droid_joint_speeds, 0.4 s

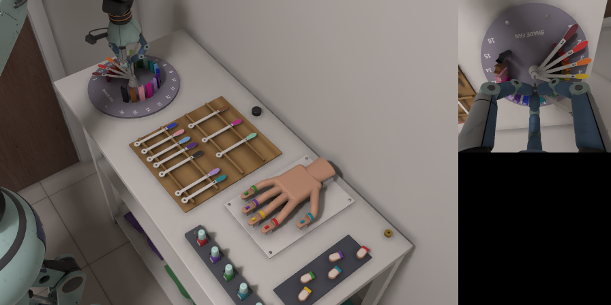R joints -31 42 84 -5 47 -18, 480 302 890, 1 0 -100, 60 80 1, 10, tips 0 -12 133, 12 6 133, -11 6 133. Torso joints 281. Base. Camera 78 -766 1829, 37 52 -77, 82 -57 0

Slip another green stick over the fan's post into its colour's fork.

[0.01, 0.03, 0.01, 0.00, -0.06, -0.02, 1.00, 0.000, 0.000, 0.000, 0.000, 0.000, 0.000, 0.000, 0.000, 0.000, 0.000, 0.000, 0.000, 0.000]
